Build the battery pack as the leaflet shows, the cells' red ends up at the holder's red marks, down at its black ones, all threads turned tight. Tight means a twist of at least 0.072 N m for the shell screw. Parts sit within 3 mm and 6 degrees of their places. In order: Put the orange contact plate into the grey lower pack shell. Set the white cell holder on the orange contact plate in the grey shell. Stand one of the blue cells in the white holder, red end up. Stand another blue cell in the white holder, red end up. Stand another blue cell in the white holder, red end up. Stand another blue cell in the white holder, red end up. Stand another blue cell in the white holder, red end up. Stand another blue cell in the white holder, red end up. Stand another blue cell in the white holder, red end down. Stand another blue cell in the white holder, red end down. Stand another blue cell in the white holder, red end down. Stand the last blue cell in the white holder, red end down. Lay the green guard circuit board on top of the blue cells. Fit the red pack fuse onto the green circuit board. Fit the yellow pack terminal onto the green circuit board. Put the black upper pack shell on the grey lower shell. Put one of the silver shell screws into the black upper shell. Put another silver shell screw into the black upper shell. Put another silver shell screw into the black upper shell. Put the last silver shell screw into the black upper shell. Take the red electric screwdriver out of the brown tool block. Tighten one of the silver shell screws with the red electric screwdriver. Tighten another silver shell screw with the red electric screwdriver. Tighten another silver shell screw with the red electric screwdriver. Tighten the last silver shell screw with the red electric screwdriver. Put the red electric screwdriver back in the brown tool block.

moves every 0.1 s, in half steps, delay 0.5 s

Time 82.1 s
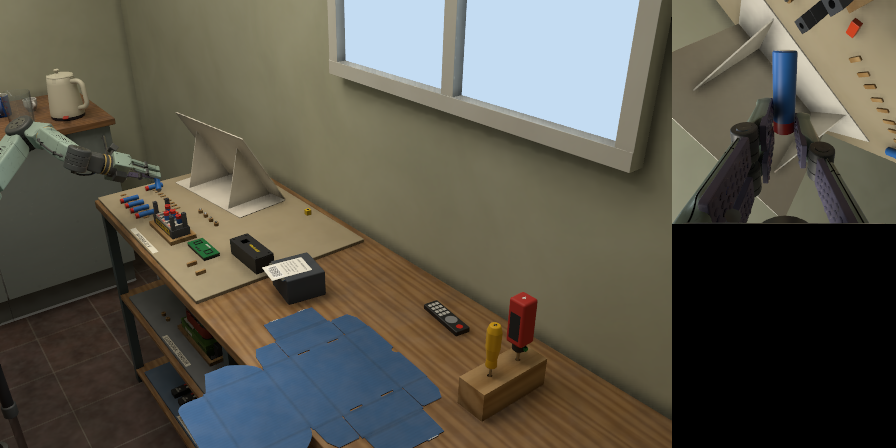C527 R349706737573542554436568534017e239678768

R507520469549508506500e551518483
R503526481530504505500e535516491
R502520491513502503500
hold
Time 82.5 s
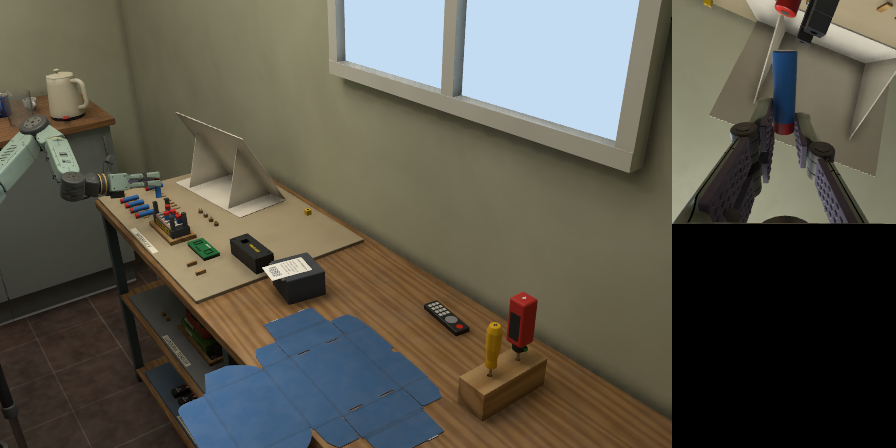C527 R352706726580515558440530574017e252677765

hold
hold
R502518500500500500500
R502536500
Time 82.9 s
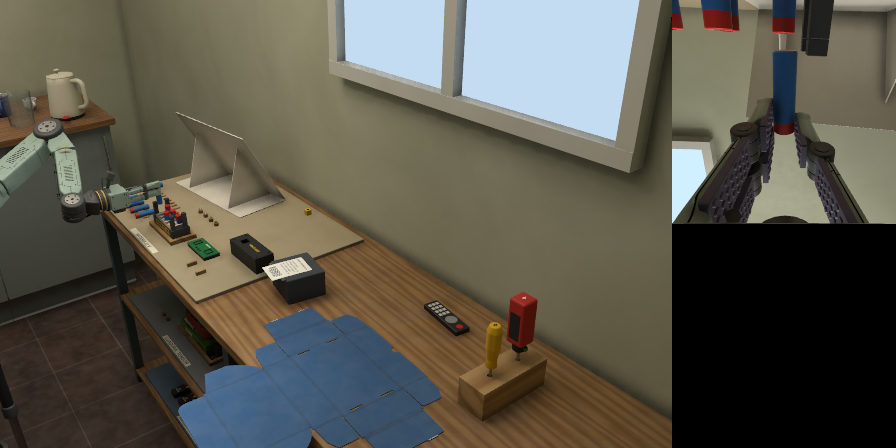C527 R353710720582501557443501582017e264679761

R502542500
R500536500
R500526500
R500520500
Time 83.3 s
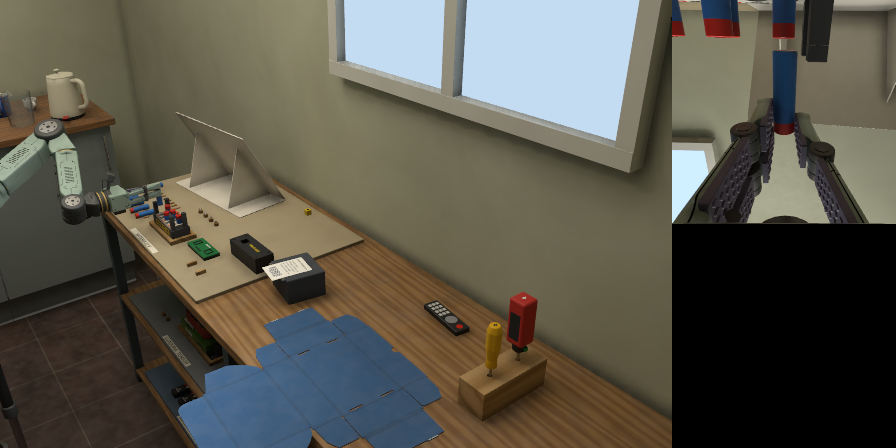C527 R353710720582501557443501582017e264679761

hold
R500504500
hold
hold
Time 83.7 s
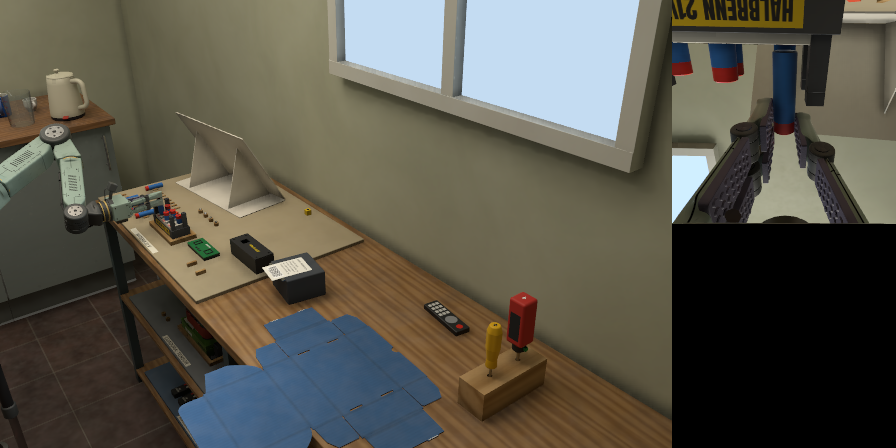C527 R353718720582501557443501582017e267683761

R500504500
R500506500500500500510
R500504500500500500506
hold
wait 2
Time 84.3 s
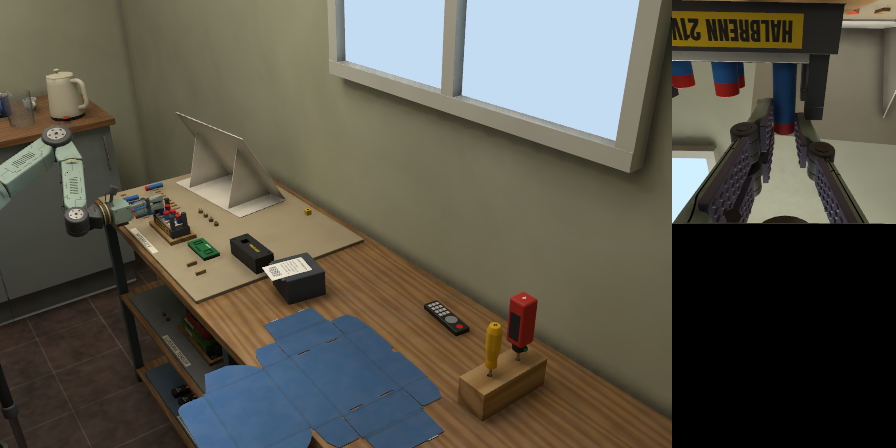C527 R353720720582501557443501582017e268685761

hold
R497478505496498499500
R495458512485498498500
R489460530462494495500
